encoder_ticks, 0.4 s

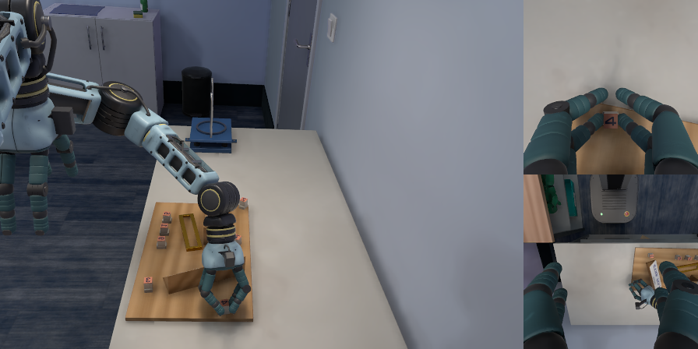R joints 116 26 -78 120 123 -98 8, 283 -33 402, 0 0 -100, 0 100 0, 112, tips 19 -66 131, 19 66 131, -19 66 131, -19 -66 131. L joints 68 35 -94 75 100 -47 40, 538 89 47, 8 -49 -87, -99 -17 0, 8, tips 19 13 130, 19 -11 129, -19 -15 131, -19 15 130. Torso joints 758. Camera 508 -535 746, 11 85 -52, 99 -8 8
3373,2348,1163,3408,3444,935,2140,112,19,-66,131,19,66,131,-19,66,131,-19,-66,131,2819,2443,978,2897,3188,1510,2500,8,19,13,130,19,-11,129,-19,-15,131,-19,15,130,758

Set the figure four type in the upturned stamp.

3373,2348,1163,3408,3444,935,2140,112,19,-66,131,19,66,131,-19,66,131,-19,-66,131,2826,2449,979,2908,3187,1504,2507,0,19,12,129,19,-10,129,-19,-9,128,-19,9,129,758
